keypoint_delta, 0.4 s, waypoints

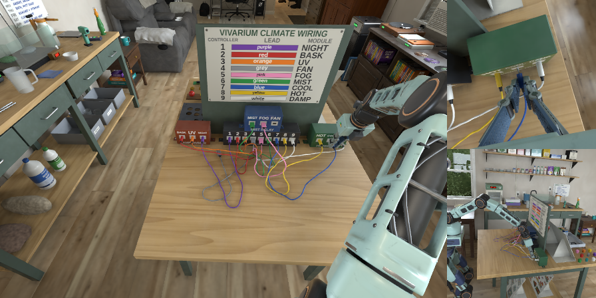R 462 607 654, 1 93 37, 100 0 -4, 11. Base. Camera 669, 0 70 72, 100 0 0

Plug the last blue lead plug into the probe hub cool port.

R501500510510500501489500501
